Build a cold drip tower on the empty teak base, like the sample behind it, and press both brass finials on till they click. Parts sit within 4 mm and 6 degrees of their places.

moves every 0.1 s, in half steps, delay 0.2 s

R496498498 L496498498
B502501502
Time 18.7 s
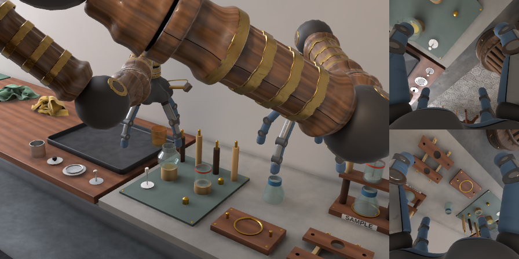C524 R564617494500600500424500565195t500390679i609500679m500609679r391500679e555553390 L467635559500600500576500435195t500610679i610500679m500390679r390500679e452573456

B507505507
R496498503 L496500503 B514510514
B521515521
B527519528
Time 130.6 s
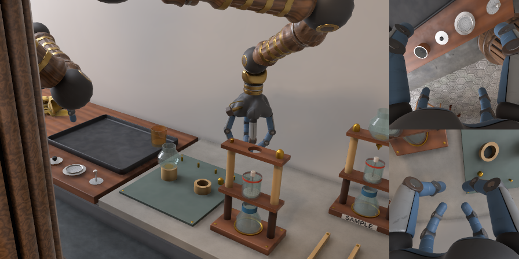C524 R542652575499600499500501600054t500463679i537500679m500537679r463500679e566527486 L366644616500600500594500466195t500610679i610500679m500390679r390500679e416590526

R443568555501506498500e450558573
R448576548503506499500e448560564
R457582539503506499500e446564554
R468578525503504499500
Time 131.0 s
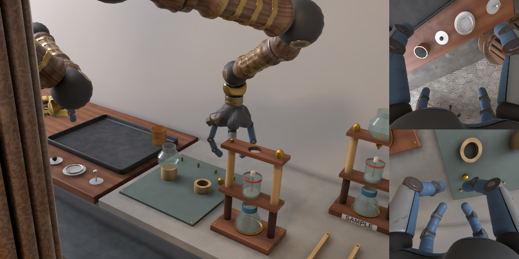C524 R529670589500600499506501600054t500463679i537500679m500537679r463500679e554542505 L366644616500600500594500466195t500610679i610500679m500390679r390500679e416590526

R482570514503504499500
R491554505
R496536500
R498516499
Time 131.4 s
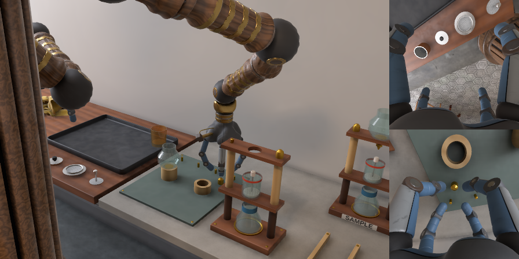C524 R524685593500600499509501600054t500463679i537500679m500537679r463500679e546552510 L366644616500600500594500466195t500610679i610500679m500390679r390500679e416590526

R499504497
R499498497500502500500
hold
R498498499t500502500i498500500m500498500r503500500
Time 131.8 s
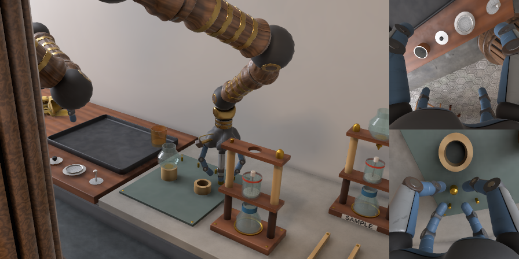C524 R524689593500600500510500600054t500463679i537500679m500537679r463500679e544556511 L366644615500600500594500466195t500610679i610500679m500390679r390500679e416590526

R498510499t500507500i492500500m500493500r509500500
R498524499t500512500i488500500m500489500r513500500e481516511
R497528496t500512500i488500500m500488500r513500500e480520510
R496522498t500512500i487500500m500488500r514500499e482518505
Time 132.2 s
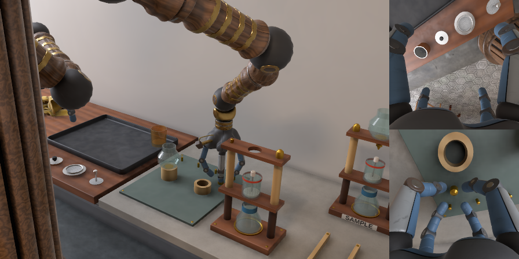C524 R524691593500600500510500599043t500469679i531500679m500532679r469500680e542558512 L366644615500600500594500466195t500610679i610500679m500390679r390500679e416590526

R498512499t500512500i487500500m500488500r513500499e486514507
Rt500508500i494500499m500489500r507500499e493504506
Rt500500499i493500499m500494500r506500500
Rt500503498i495500497m500497498r504500498
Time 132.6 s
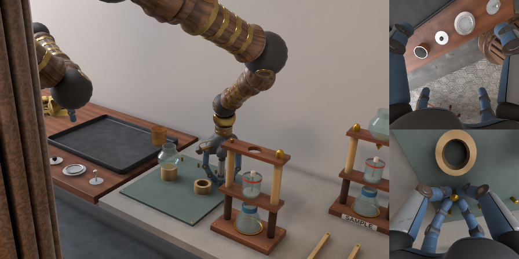C524 R524695593500600500510500600018t500482680i519500680m500519680r482500680e541560512 L366644615500600500594500466195t500610679i610500679m500390679r390500679e416590526

Rt500508496i488500494m500491494r511500494
Rt500513494i482500490m500485491r517500490
Rt500514493i479500488m500482489r520500488
hold
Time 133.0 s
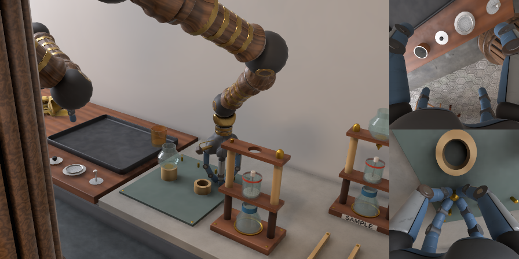C524 R524695593500600500510500600016t500482679i519500680m500518679r483500679e541560512 L366644615500600500594500466195t500610679i610500679m500390679r390500679e416590526

R496496498i480499489r519499489
R496484498
R498466499
R499442497500498500500
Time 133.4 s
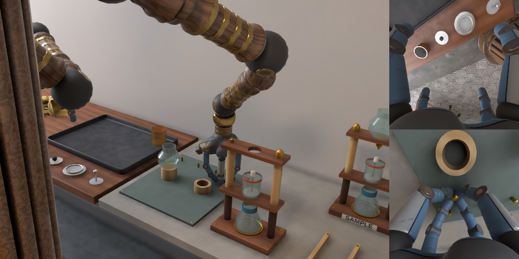C524 R524694593500600500510500600015t500483679i517501679m500518679r483500679e541560512 L366644615500600500594500466195t500610679i610500679m500390679r390500679e416590526

R497422496500496500500e529452494
R498406490500494500500e536440489
R499396484500494500500e541432484
R500394471500494500500e543432474
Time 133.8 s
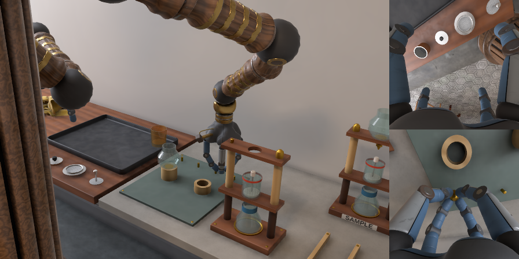C524 R524678592500600500507500600014t500483679i517501679m500517679r483500679e549548509 L366644615500600500594500466195t500610679i610500679m500390679r390500679e416590526

R500396462499492502500e542432467
R501400452497492501500
R499406442497492501500i482498490
R499412433499490502500e536442444
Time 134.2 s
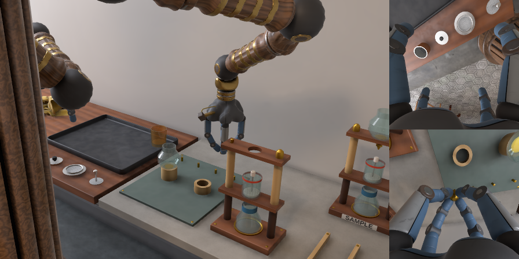C524 R525658586500600501502499600014t500483679i517501679m500517679r483500679e557536503 L366644615500600500594500466195t500610679i610500679m500390679r390500679e416590526

R499418427499490502500e533440440
R502422421497492501500e528440440
R502426417497492501500e525438439
R502428417497492501500 Le498500504
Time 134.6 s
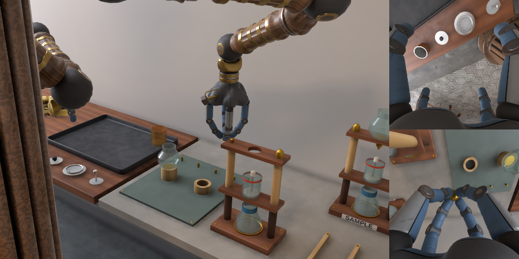C524 R525637569500600501495499600014t500483679i517500679m500517679r483500679e567518486 L366644615500600500594500466195t500610679i610500679m500390679r390500679e416590526

R502428417497492501500
R500428416498492499500
R499436413499492502500
R500460420499494502500
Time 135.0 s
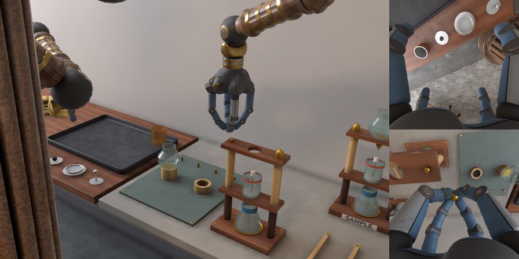C524 R526622550501600501489499599014t500483679i517500679m500517679r483500679e571504469 L366644615500600500594500466195t500610679i610500679m500390679r390500679e416590526

R502490430497494501500
R500514458
R498526486498498499500
R498518499
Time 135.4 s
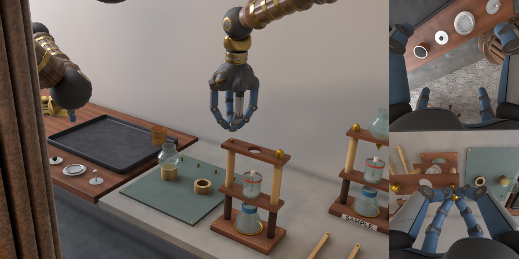C524 R527617536500600501485499599014t500483679i517500679m500517679r483500679e572499456 L366644615500600500594500466195t500610679i610500679m500390679r390500679e416590526

hold
R496498498
R495498496
Rt499515492i479498488m502480488r523499486e500498504
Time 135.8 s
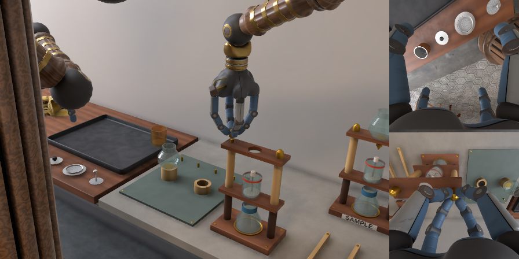C524 R527621536500600500484500599014t500483679i517500679m500517679r483500679e572502456 L366644616500600500594500466195t500610679i610500679m500390679r390500679e416590526

R496500498t499523485i468498478m502469479r534499476
R496502500t499527482i462498472m502463473r539499470
R496504500
R498508499t499527482m501464473
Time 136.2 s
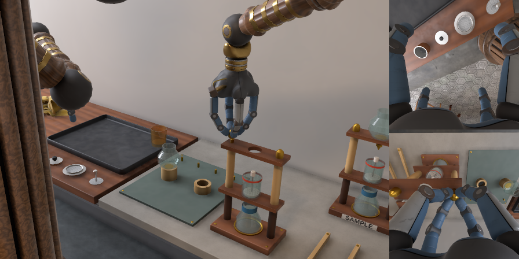C524 R526621536500600500484500599013t500484679i517500679m500517678r484500679e572501456 L366644615500600500594500466195t500610679i610500679m500390679r390500679e416590526

R498508499
R496508498i462499472
R495508497
R496510498
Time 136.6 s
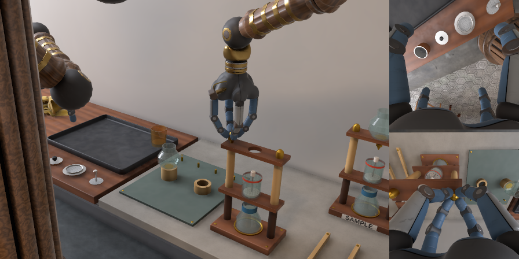C524 R527624536500600500484500599013t500484679i517500679m500516678r484500678e572503457 L366644615500600500594500466195t500610679i610500679m500390679r390500679e416590526

R498510499
R498508499
R496510498
R497516496
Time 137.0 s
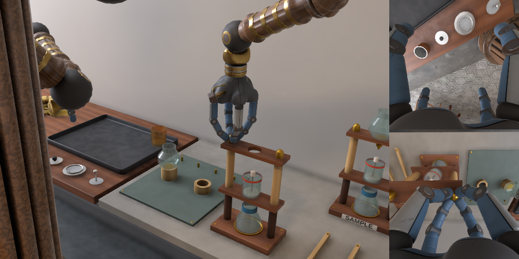C524 R526625536500600500484500599013t500484679i517500679m500516678r484500678e572505457 L366644615500600500594500466195t500610679i610500679m500390679r390500679e416590526

R499520497
R499524497i461500471m500464473r537500472
R498526499
R500500500
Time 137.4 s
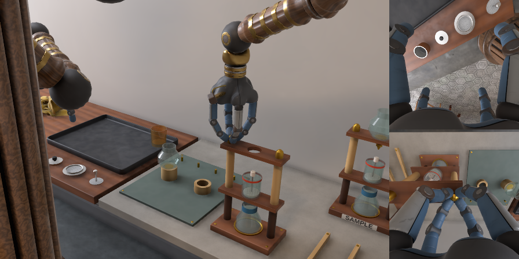C524 R526626536501600500484500599013t500484678i517500678m500516678r484500678e572506457 L366644615500600500594500466195t500610679i610500679m500390679r390500679e416590526

hold
hold
hold
hold
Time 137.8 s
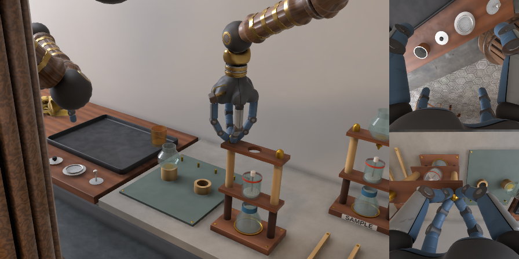C524 R527626536500600500484500599012t500484678i516500678m499516678r484500678e572506457 L366644616500600500594500466195t500610679i610500679m500390679r390500679e416590526

hold
R496502498
R498498499
hold
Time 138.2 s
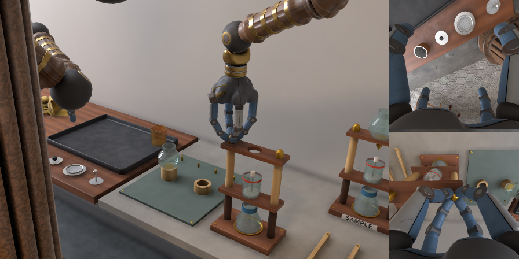C524 R526626536500600500484500599012t500484678i516500678m499516678r484500678e572505457 L366644615500600500594500466195t500610679i610500679m500390679r390500679e416590526

hold
hold
R496498498
hold
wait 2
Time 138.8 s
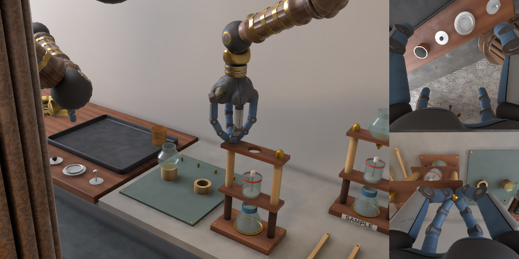C524 R526626536500600500484500599012t500484678i516500678m499516678r484500678e572505457 L366644615500600500594500466195t500610679i610500679m500390679r390500679e416590526

hold
Rt500515491i477500486m501478486r523500486
Rt500501499i498500499m500498499r502500499
Rt500499500i501500500m500501500r499500500
Rt500499500i501500500m500501500r499500500
Rt500499499i501500499m500501499r499500499
Rt500498499i502500499m500502499r498500499
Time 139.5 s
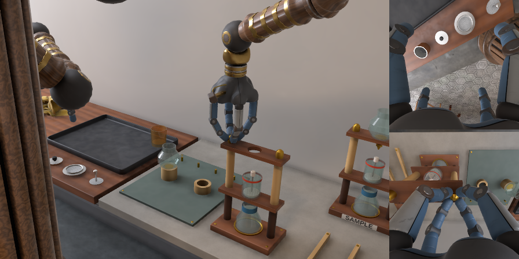C524 R526625536500600500484500599018t500482679i519501679m499519679r481500679e572505457 L366644615500600500594500466195t500610679i610500679m500390679r390500679e416590526

Rt500492499i508500499m501508499r492500499
Rt500485500i515499500m501515500r485500499
Rt500483501i518499501m501518501r482500501
Rt500482501i519500501m500519501r481500501
Rt500483501i518500501m500519501r481500501
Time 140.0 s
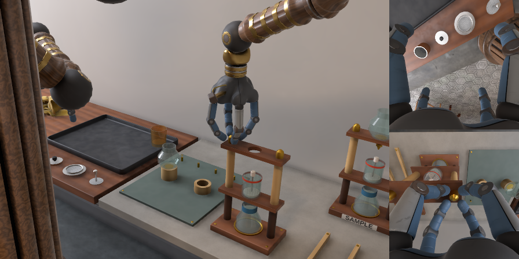C524 R526626536500600500484500599037t500471678i528500678m500528678r473500678e572505457 L366644615500600500594500466195t500610679i610500679m500390679r390500679e416590526

Rt500485500i516500500m500515500r484500500
Rm500510500
hold
Ri502500500
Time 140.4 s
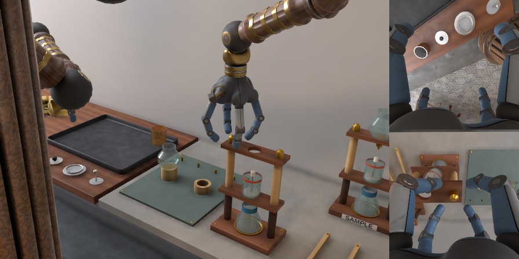C524 R526626536500600500484500599078t500451679i548500679m500548679r452500679e572505457 L366644615500600500594500466195t500610679i610500679m500390679r390500679e416590526

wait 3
R496492498
R496480498
R490468506
R475464526
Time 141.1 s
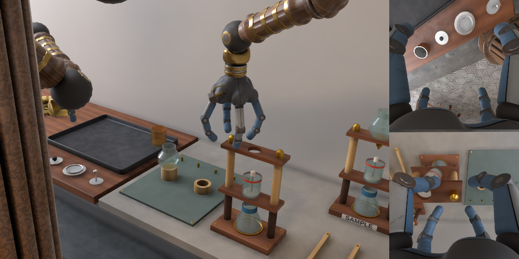C524 R526625536500600500484500599083t500448679i552500679m500551679r448500679e572504456 L366644615500600500594500466195t500610679i610500679m500390679r390500679e416590526

R460476547
R446500567e492522587
R440520575e487534602 Le501500503
R439530577e480544601
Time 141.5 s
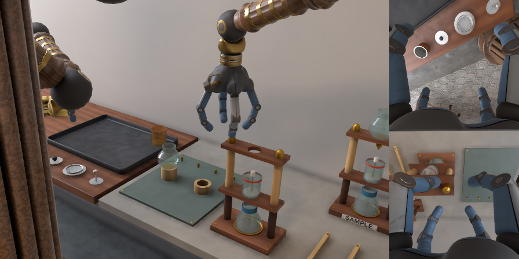C524 R521619544500600500484500599083t500448679i552500679m500551679r448500679e571505468 L366644615500600500594500466195t500610679i610500679m500390679r390500679e416591526

R440534575e477546595
R440542571e471548593
R440540571e467546588
R439538573e461546586
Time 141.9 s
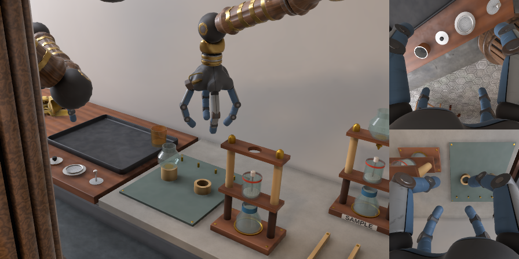C524 R508627561500600499484501599083t500448679i552500679m500551679r448500679e566514490 L366645616500600500594500466195t500610679i610500679m500390679r390500679e416591526

R441538574e456546583
R441540574e451548579
R441540574e449542575
R441544572e443544573
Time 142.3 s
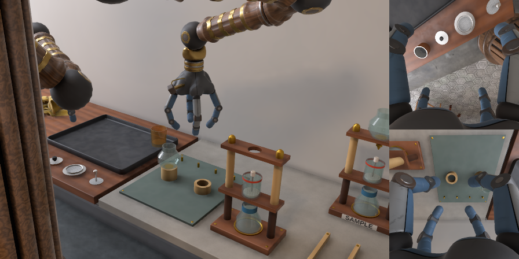C524 R495636578500600499484501599083t500448679i552500679m500551679r448500679e556524509 L366644615500600500594500466195t500610679i610500679m500390679r390500679e416590526

R445548569e442544566
R448554564e438548561
R455558554e441550549
R468558540e452542535
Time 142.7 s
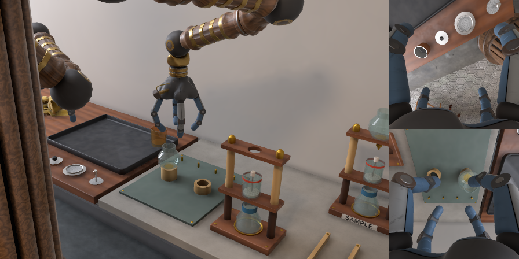C524 R484645592500600499484501599083t500448679i552500679m500551679r448500679e547531521 L366644616500600500594500466195t500610679i610500679m500390679r390500679e416590525

R482552525e466536519
R491542509e479530508
R498526499e488520501
R499510497e496510500
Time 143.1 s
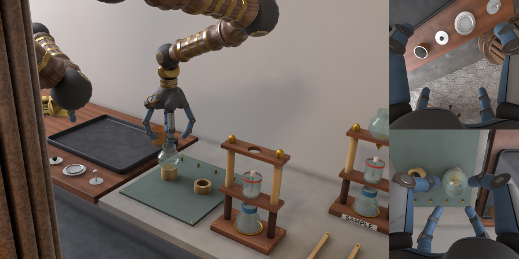C524 R477658602500600499484501599083t500448679i552500679m500551679r448500679e536540530 L366644616500600500594500466195t500610679i610500679m500390679r390500679e416591525

Re497504501
hold
hold
R498514499t500505500i495500500m500495500r505500500
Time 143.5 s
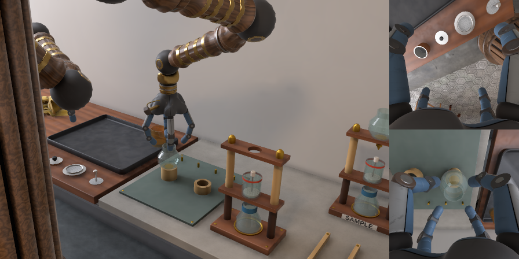C524 R477662602500600500484500599083t500448679i552500679m500551679r448500679e535543530 L366644615500600500594500466195t500610679i610500679m500390679r390500679e416590525

R500528500t500511500i489500500m500490500r511500500
R501530498502498501500t500512500i488500500m500488500r512500500
R498524499t500512500i488500500m500488500r512500500
R498514499t500512500i488500500m500488500r512500500
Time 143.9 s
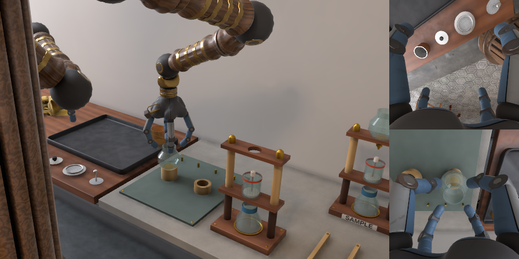C524 R477667602500600500483500599067t500457679i544500679m500544679r456500679e533546530 L366644616500600500594500466195t500610679i610500679m500390679r390500679e416590525

Rt500512500i488500500m500488500r512500500
Ri487500500m500488500r513500500
Rt500503498i495500497m500496497r505500497
Rt500510493i484499490m500485491r514500491
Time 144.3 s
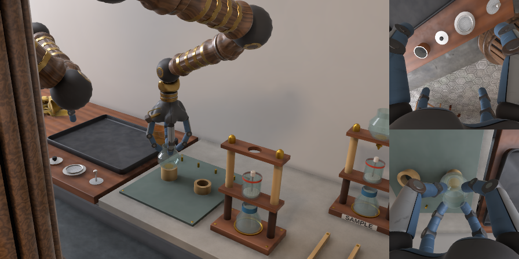C524 R477669602500600501483499599046t500468680i533500680m500533680r467500680e533547529 L366644615500600500594500466195t500610679i610500679m500390679r390500679e416590525

Rt500518489i474499483m500475484r524500484
Rt500517491i475499486m500477487r523500487
Rt500518491i474499486m501475487r525500487
hold
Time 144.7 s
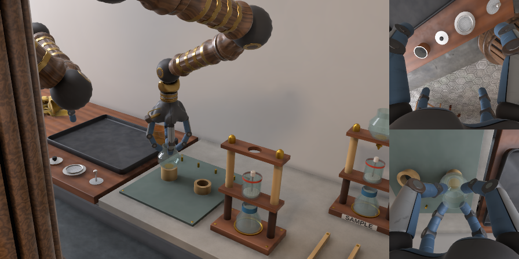C524 R477669602500600500483500599043t500468678i532500678m499532677r469500677e533547529 L366644616500600500594500466195t500610679i610500679m500390679r390500679e416590525

hold
hold
R498494499
hold
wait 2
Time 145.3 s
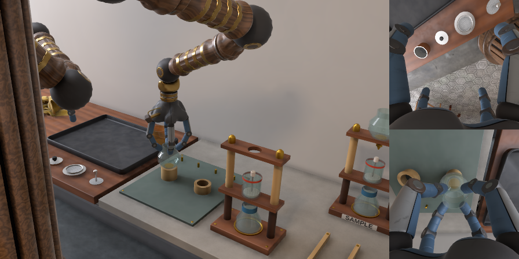C524 R477668602500600500483500599043t500468678i532500678m499532677r469500677e533547529 L366644616500600500594500466195t500610679i610500679m500390679r390500679e416590525

R498482499e499490506
R499462497e506478505
R499440497e515466501
R500422496e521458499
R513410482e533452487
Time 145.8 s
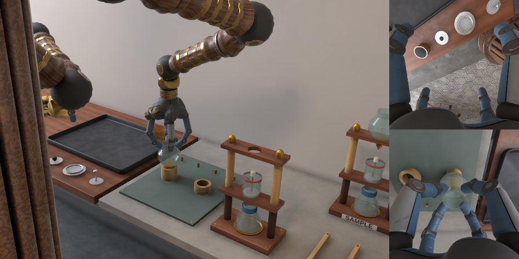C524 R477665602500600500483500599043t500468678i532500678m499532677r469500677e534544530 L366644616500600500594500466195t500610679i610500679m500390679r390500679e416590525

R527406466e547444471
R538412452e553446459
R545420442i474498487m502476488r524501488e555446449
R552428436e555450440
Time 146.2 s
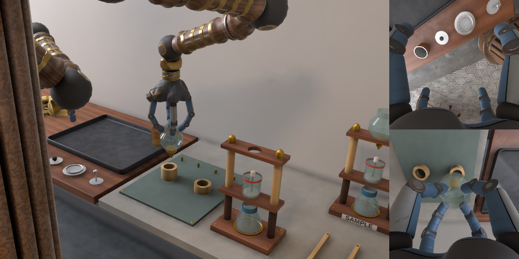C524 R481644597500600501483499599043t500468678i532500678m499532677r469500677e546530523 L366644616500600500594500466195t500610679i610500679m500390679r390500679e416591525

R553432435497502501500e550454437
R554436433e548452432
R555436431e546448427
R555436431e541452424 L496500498
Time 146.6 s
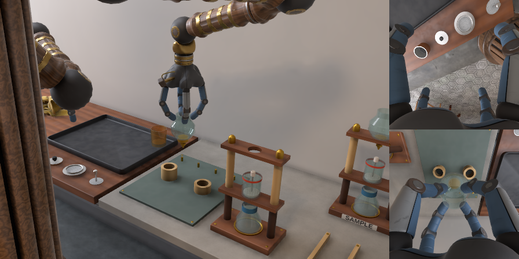C524 R493629583500600501484499599043t500468678i532500678m500532677r469500677e558518507 L366644615500600500594500466195t500610679i610500679m500390679r390500679e416590526

R556436434e537450422
R556436434e532448418
R555436431i473499486r523499488e527452415 Le498496504
R554436433e521450415
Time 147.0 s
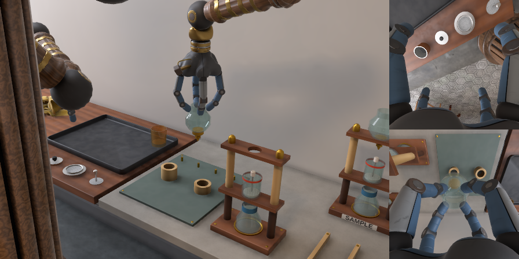C524 R506615569500600501484499599043t500468678i532500678m500532677r469500677e567506488 L366644615500600500594500466195t500610679i610500679m500390679r390500679e416590526

R552440432e515450412
R556434434
R554436433
R554436433
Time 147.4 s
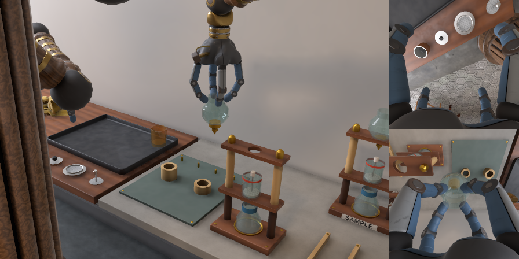C524 R518601554500600501484499599043t500468678i532500678m500532677r469500677e571495466 L366644615500600500594500466195t500610679i610500679m500390679r390500679e416591526

R555440431e494454406
R559450428498500499500e488460408
R559466426e486476409
R551510436e491504427
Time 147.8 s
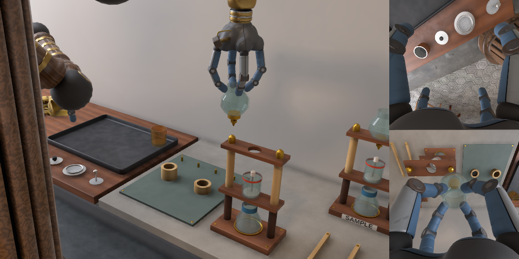C524 R531588538500600501484499599043t500468678i532500678m500532677r469500677e569484443 L366644615500600500594500466195t500610679i610500679m500390679r390500679e416590526

R539552450e497530454
R523574471e505544485
R506572492e510546507
R498554499
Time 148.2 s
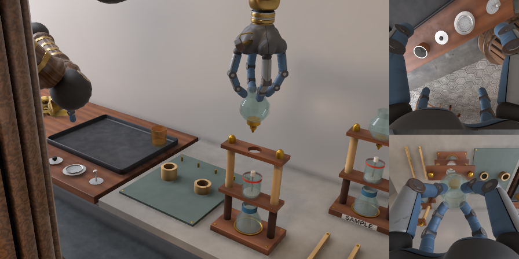C524 R542594525499600500484499599043t500468678i532500678m500532677r469500677e568489431 L366644615500600500594500466195t500610679i610500679m500390679r390500679e416591526

R494534499
R495514497
hold
hold
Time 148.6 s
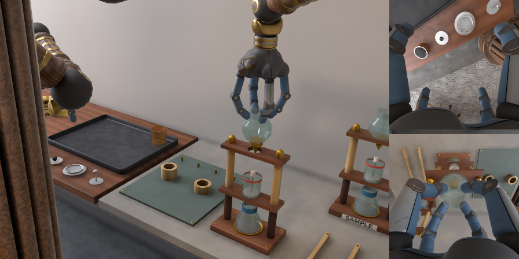C524 R542605525499600500484500599043t500468678i532500678m500532677r469500677e569495432 L366644616500600500594500466195t500610679i610500679m500390679r390500679e416590526

hold
Rt500517492i475498487m502478489r520499490
R496502498t500514493i479498489m502482491r517499492
R495506497t500512494i483498491m502486493r513499494
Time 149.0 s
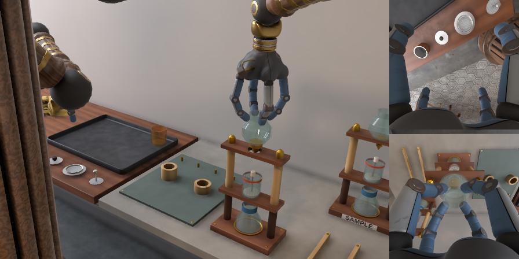C524 R542605525500600500484500599043t500468678i532500678m500532677r469500677e569495432 L366644615500600500594500466195t500610679i610500679m500390679r390500679e416590526

R496508498t500510495i484498492m502487494r511499495
R496508498i485499493m502488495r510499496
R496508498t500509496i486499494m501489496r509499496
R496508498m501490496
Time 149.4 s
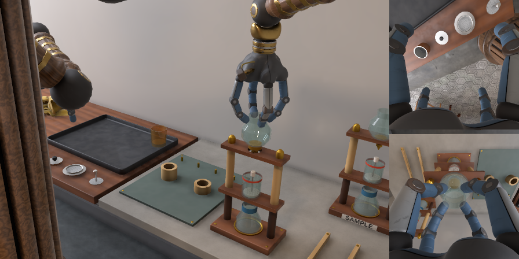C524 R542607525500600500484500599044t500468678i533499678m501532677r469500677e570497432 L366644615500600500594500466195t500610679i610500679m500390679r390500679e416590526

R496508498i487499494r509499496
R496506498m501490496
R496506498r508499497
R498508499
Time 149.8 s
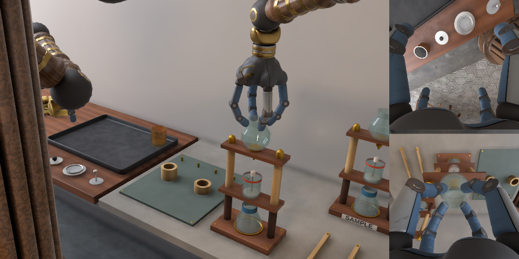C524 R542610525500600500484500599045t500468678i533499678m500532678r468500678e570499433 L366644615500600500594500466195t500610679i610500679m500390679r390500679e416590526

R498508499m501491496
R497506496i488499495
R496496498t500508497
hold
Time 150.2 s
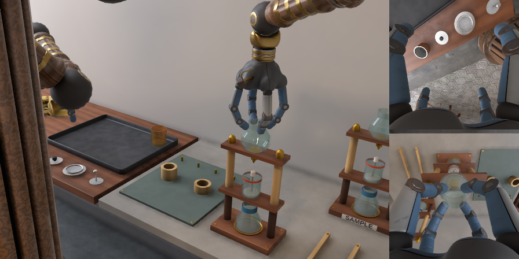C524 R542612525500600500484500599045t500468678i533500678m500532678r468500678e570500433 L366644615500600500594500466195t500610679i610500679m500390679r390500679e416590526

hold
hold
hold
hold
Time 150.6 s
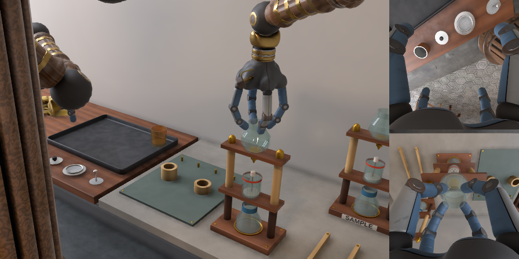C524 R542612525500600500484500599045t500468678i533500678m500532678r468500678e570500433 L366644615500600500594500466195t500610679i610500679m500390679r390500679e416590526

R497498496t500508497i490499496m501492497r507499497
Rt500503499i496499499m501497499r503500499
Rt500499500i501500500m500501500r499500500
Rm500501500
Rt500498500i501500500m500502500r498500500
Rt500498500i502500500m500502500r498500500
